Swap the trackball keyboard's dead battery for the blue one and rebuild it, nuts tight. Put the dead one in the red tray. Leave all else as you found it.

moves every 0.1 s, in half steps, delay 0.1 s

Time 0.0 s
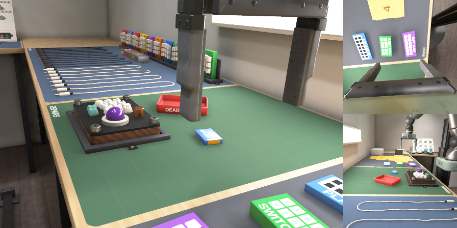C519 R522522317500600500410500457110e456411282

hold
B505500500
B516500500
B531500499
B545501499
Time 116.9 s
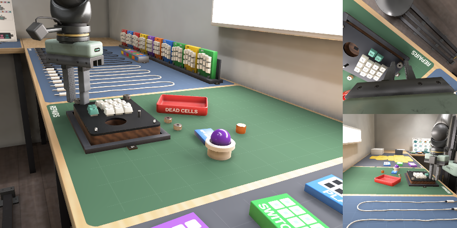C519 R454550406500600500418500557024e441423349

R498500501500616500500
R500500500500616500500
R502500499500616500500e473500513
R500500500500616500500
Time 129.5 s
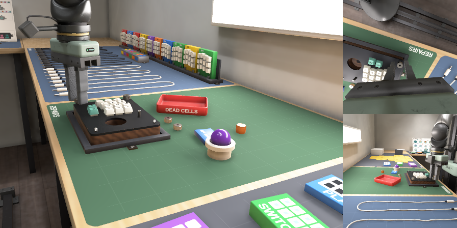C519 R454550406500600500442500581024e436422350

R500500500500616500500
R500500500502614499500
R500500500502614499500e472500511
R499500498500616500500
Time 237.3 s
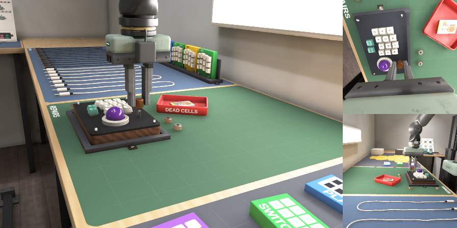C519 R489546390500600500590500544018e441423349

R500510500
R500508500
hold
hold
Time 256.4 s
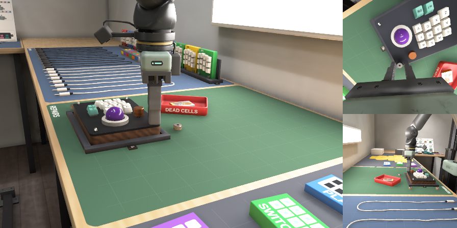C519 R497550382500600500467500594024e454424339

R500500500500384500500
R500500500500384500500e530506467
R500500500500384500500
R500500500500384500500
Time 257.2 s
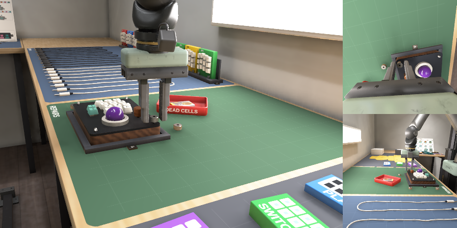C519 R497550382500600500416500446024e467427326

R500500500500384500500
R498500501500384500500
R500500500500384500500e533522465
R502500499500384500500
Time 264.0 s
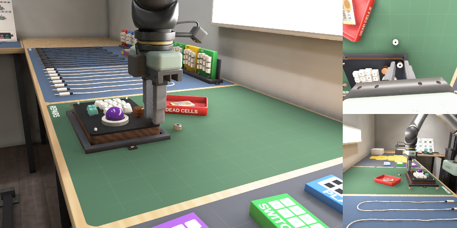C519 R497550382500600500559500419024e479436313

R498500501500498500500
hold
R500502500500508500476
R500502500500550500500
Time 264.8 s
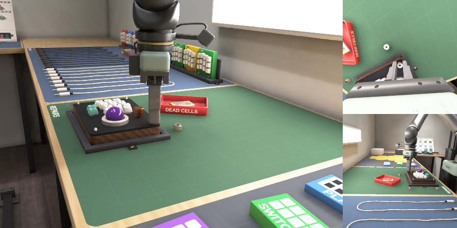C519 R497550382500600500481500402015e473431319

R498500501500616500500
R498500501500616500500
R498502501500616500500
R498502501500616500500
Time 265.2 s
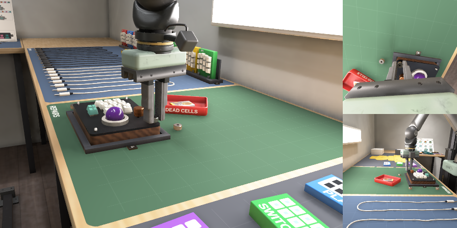C519 R497550382500600500411500454015e466427327

R498502501500616500500e474492528
R501502502500614500500
R501502502500614500500
R501502502500616500500
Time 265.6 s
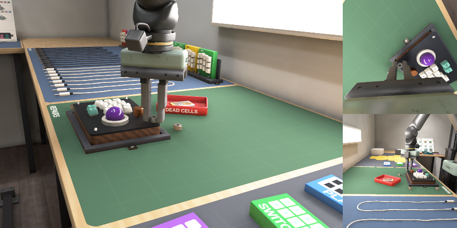C519 R497550382500600500409500540015e460425333

R501502502500616500500
R501502502500616500500e478496526
R500502500500616500500
R500502500500616500500
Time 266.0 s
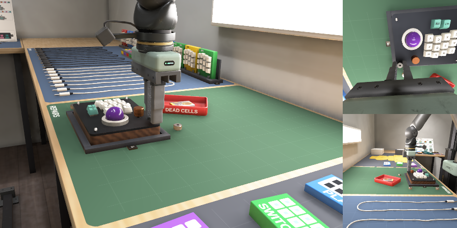C519 R497550382500600500475500597015e454424339

R500502500500616500500
R500502500500616500500
R500502500500616500500e480502525
R500502500500616500500
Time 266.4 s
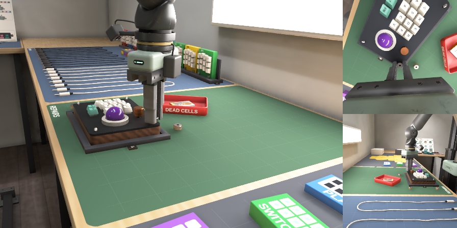C519 R497550383500600500560500580015e448424346

R499502498500616500500
R499502498500616500500
R499502498498616501500
R499502498498614501500e477508529
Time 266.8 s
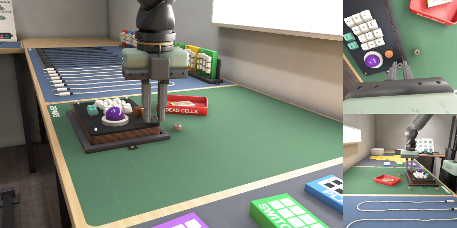C519 R497550383500600501600500502015e442425352

R499502498497606499500
R499502498498566501500
R499502498500522500500
hold
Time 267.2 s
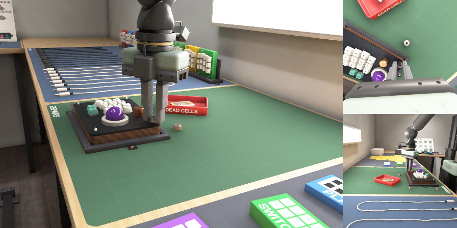C519 R497550383500600500588500453015e439427356

hold
R500500500500500500500
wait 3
R499502498500448500510
R499502498500398500509
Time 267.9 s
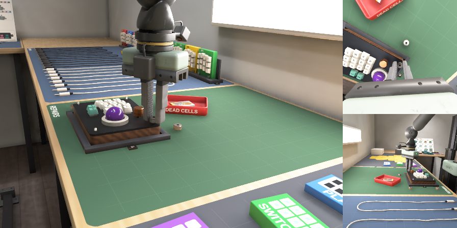C519 R497550383500600500590500457016e440426355

R500500500500384500500
R500500500500384500500
R500500500500384500500e528494468
R500500500500384500500
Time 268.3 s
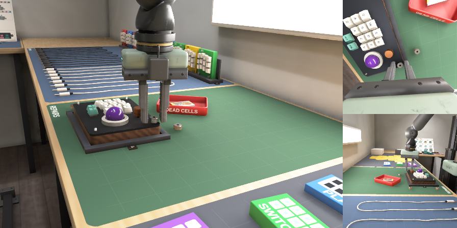C519 R497551382500600500590500543024e446425349

R500500500500384500500
R500500500500384500500
R500500500500386500500
R500500500500386500500e529500470
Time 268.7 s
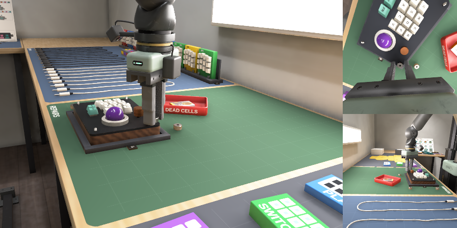C519 R497550382500600500522500598024e451424343

R501500502500384500500
R500500500500384500500
R498500501498384501500
R500500500498384501500e529506470
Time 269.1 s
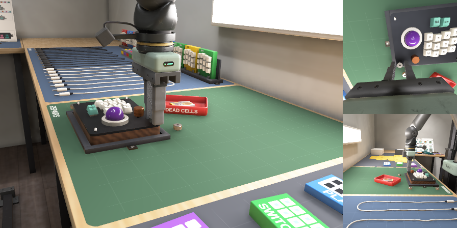C519 R497550382500600500438500578024e457424336

R502500499500384500500
R502500499500386500500
R498500501500384500500
R500500500500384500500e530512467
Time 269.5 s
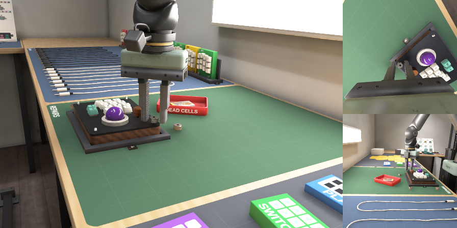C519 R497550382500600500400500500024e463426330

R500500500500386500500
R501500502500386500500
R500500500500384500500
R500500500500384500500e533518465
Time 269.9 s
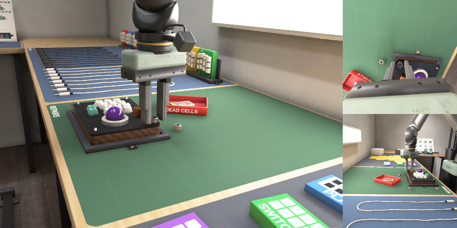C519 R497550383500600500438500422024e470429323

R500500500500384500500
R503500501500384500500
R500500500500386500500
R500500500500394500500
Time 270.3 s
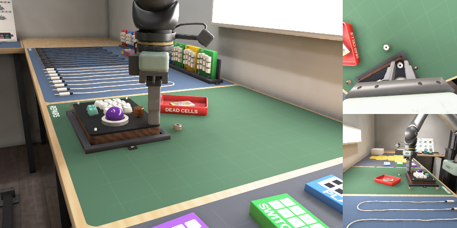C519 R497550382500600500523500403024e477434316

R500500500500434500500e520518478
R500500500500478500500
hold
R500500500500500500500
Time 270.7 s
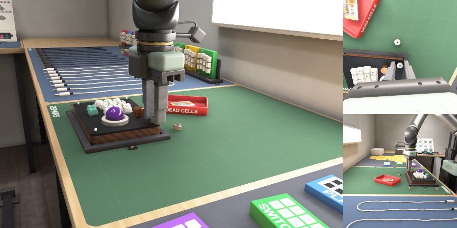C519 R497550383500600500560500420024e479436313

hold
R500500500500508500476
R500500500500550500500
R498502501500594500500
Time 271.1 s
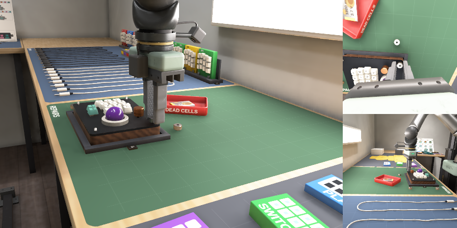C519 R497550382500600500546500411015e478435314

R498502501500614500500
R498502501500618500500
R498502501500616500500e473482529
R498502501500616500500
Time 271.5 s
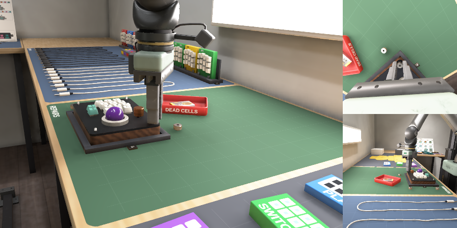C519 R497550382500600500460500408015e471430321

R498502501500616500500
R499502503502616499500
R499502503502616499500
R499502503500616500500e474492528
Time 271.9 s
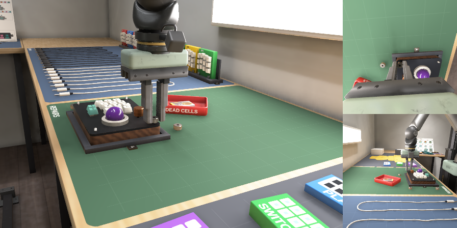C519 R497550382500600500403500474015e464426329

R499502503500616500500
R499502503502616499500
R500502504502616499500
R502502503500616500500
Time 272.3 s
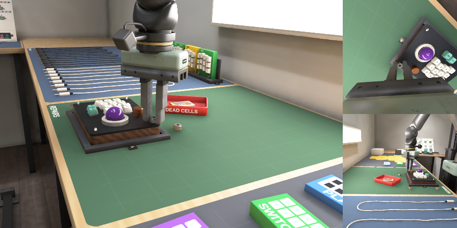C519 R496550382500600500420500560015e458425335

R501502502500616500500e479496528
R501502502500616500500
R501502502500616500500
R503502501499616498500
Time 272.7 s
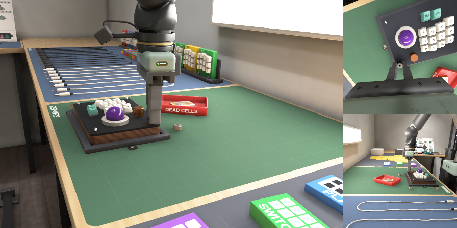C519 R496550383499600500497500600015e453424341

R502502499499616498500
R502502499499616498500e478502526
R501502497500616500500
R501504497500616500500
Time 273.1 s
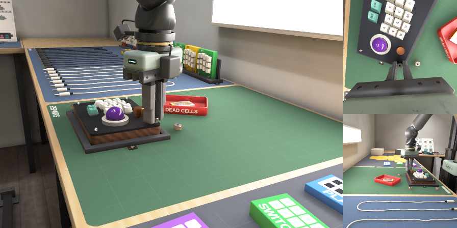C519 R497550383500600500576500565015e447424347

R501504497499618498500
R499504498497616499500
R498504497498616501500e475510530
R498504497500608500500
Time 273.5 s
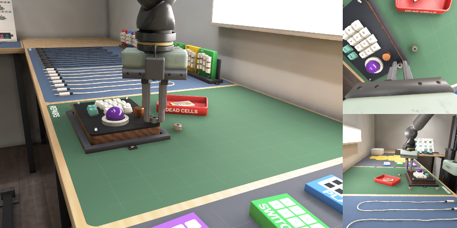C519 R497550383500600500598500480015e441426354

R498504497498566501500
R498504497498522501500
hold
hold
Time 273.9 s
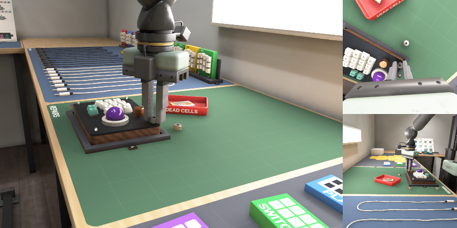C519 R497550383500600501588500452015e439427357

R500500500500500500500
hold
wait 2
R499502498498448501510
R496502497498398501509
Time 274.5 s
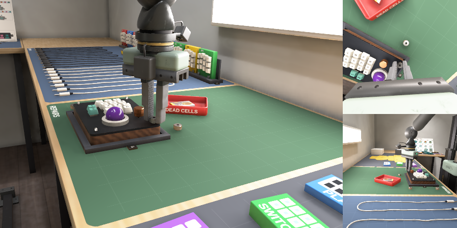C519 R497550383500600500590500457015e440427356

R498502497500384500500
R500500500500384500500
R500500500500384500500e530494467
R501500502500384500500
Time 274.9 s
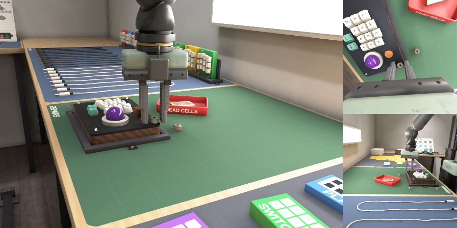C519 R497551382500600500590500543024e446425349

R500500500500384500500
R498500501501384502500
R500500500501384502500
R502500499500384500500
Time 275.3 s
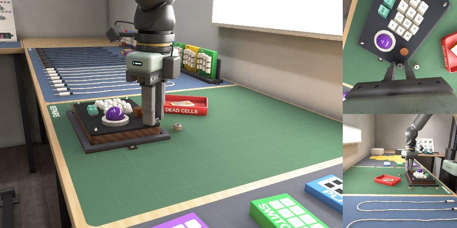C519 R497551382500600500522500598024e451424343

R500500500500384500500e528502468
R500500500500384500500
R500500500500386500500
R498500501500386500500
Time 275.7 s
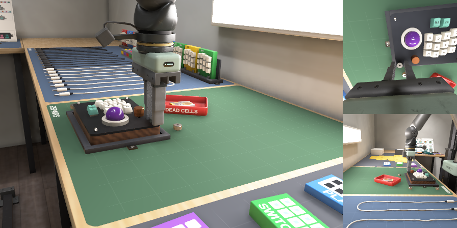C519 R497551382500600500437500578024e457425336

R500500500500384500500e529506470
R500500500500384500500
R502500499500384500500
R500500500499384498500
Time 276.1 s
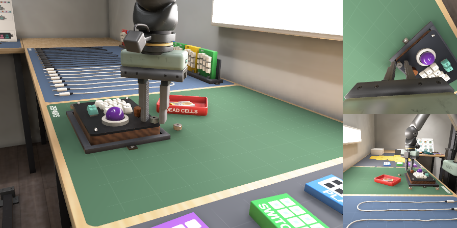C519 R497551382500600500400500500024e463426330

R500500500500384500500e531514469
R500500500500384500500
R502500499500386500500
R499500503500386500500e533518468
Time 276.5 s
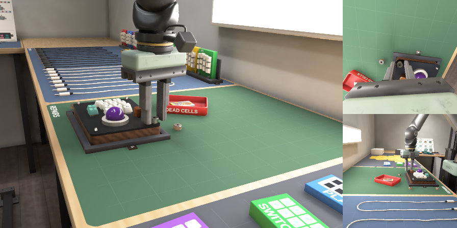C519 R497551382500600500438500421024e469429323

R500500500500384500500
R502500499500384500500
R500500500500384500500e532526466
R501502502500392500500
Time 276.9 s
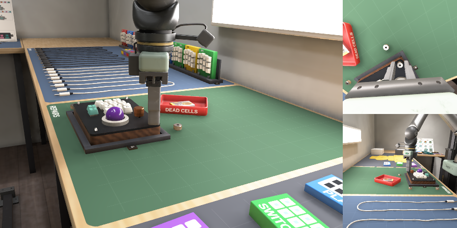C519 R497550382500600500523500403024e477434316

R500500500500434500500
hold
R500500500500498500500
hold
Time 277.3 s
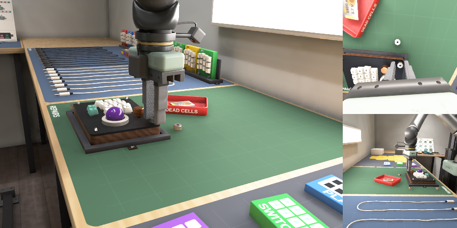C519 R497550382500600500560500420024e479436314

R500502500500508500476
R500502500500550500500
R498500501500594500500
R498500501500612500500e472478527
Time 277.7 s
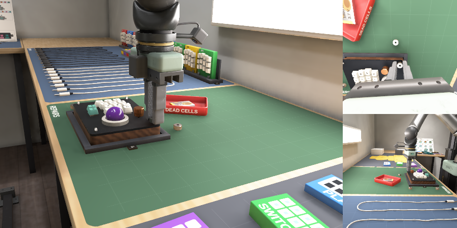C519 R497551382500600500536500407015e476433317

R498500501500616500500
R498500501500618500500
R498502501500616500500
R498502501500616500500
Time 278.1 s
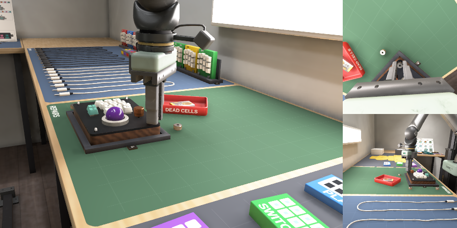C519 R497551382500600500450500414015e469429324

R499502503500616500500e473486529
R499502503500616500500
R499502503500616500500
R499502503500616500500
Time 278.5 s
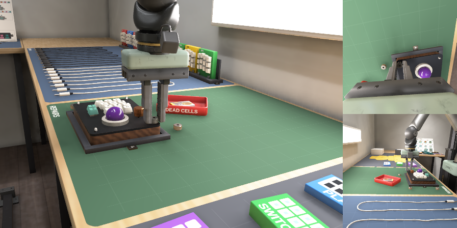C519 R497551382500600500401499486015e463426330

R499502503500616500500e476492527
R499502503500616500500
R499502503500616500500
R501502502500616500500
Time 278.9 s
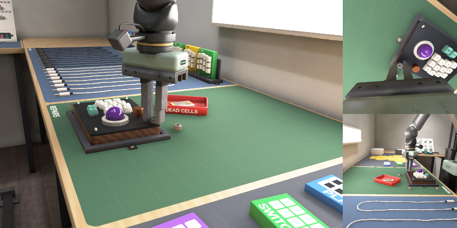C519 R497551382499600500427500568015e457424337

R501502502500616500500
R501502502499616498500e476500527
R500502500500618500500
R498502501500618500500
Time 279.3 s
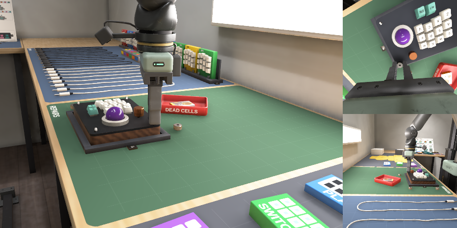C519 R497551382500600500507500600015e451424343

R500502500500618500500
R500502500500618500500
R499502498500618500500
R499502498500620500500e477506529
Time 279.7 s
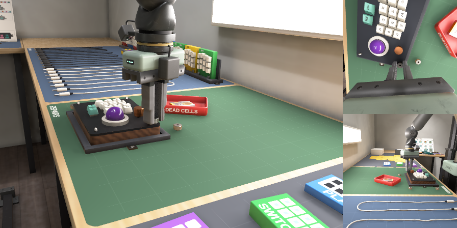C519 R497551383500600500582500557016e445425350

R499502498500618500500
R499502498500618500500
R500502500498610501500
R500502500498568501500e486506517
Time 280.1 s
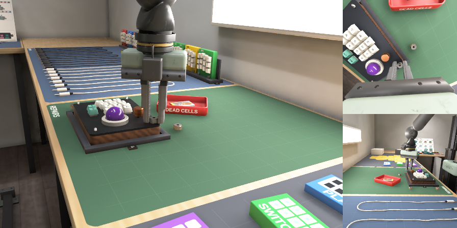C519 R497550382500600500596500471016e439427356

hold
hold
R499502498500502500500
R499502498500502500510
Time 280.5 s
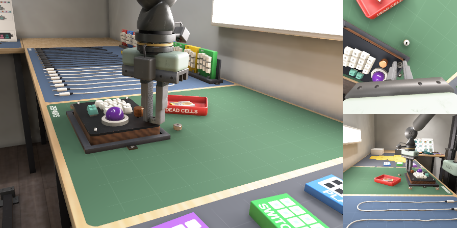C519 R497550383500600500588500453015e439427357

hold
R500502500
hold
R500498500500492500500
